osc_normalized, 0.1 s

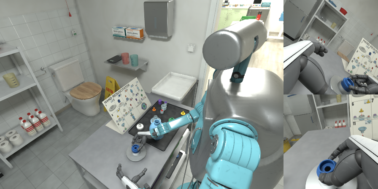R 480 -16 63, 30 72 -62, 92 -38 1, 23, tips 15 20 124, 15 72 125, 6 45 64. L 421 152 122, 19 -97 -17, -98 -19 0, 96, tips 15 25 115, 21 -119 116, 4 -120 117. Base. Camera 147 556 936, 34 -75 -57, -93 -37 -7

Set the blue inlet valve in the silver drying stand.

[0.000, 0.000, 0.000, 0.000, 0.000, 0.000, 0.84, 0.000, -0.019, 0.006, -0.006, 0.019, 0.006, 0.000, 0.000, 0.000, 0.000, 0.000, 0.000, 0.000, 0.000, 0.000, -1.00, 0.000, 0.000, 0.000, 0.000, 0.000, 0.000, 0.000, 0.000, 0.000, 0.000, 0.000, 0.000]
